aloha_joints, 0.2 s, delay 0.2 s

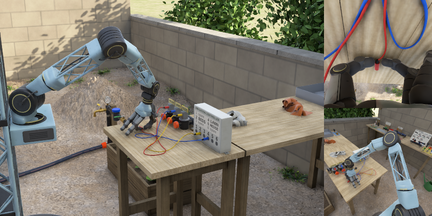R joints 24 54 47 104 -36 45 -160, 674 156 5, -13 18 -98, -95 -32 7, 16, tips 0 -20 158, 30 125 157, 0 19 160, -30 121 160. Torso joints 458. Camera 84 -1986 883, 30 90 -32, 95 -32 0
[0.425, 0.937, 0.818, 1.818, -0.627, 0.792, -2.794, 0.11, 0.000, -0.020, 0.158, 0.030, 0.125, 0.157, 0.000, 0.019, 0.160, -0.030, 0.121, 0.160, 0.458]

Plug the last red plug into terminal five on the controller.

[0.425, 0.938, 0.818, 1.818, -0.627, 0.792, -2.795, 0.03, 0.000, -0.015, 0.158, 0.030, 0.125, 0.157, 0.000, 0.012, 0.160, -0.030, 0.125, 0.157, 0.458]
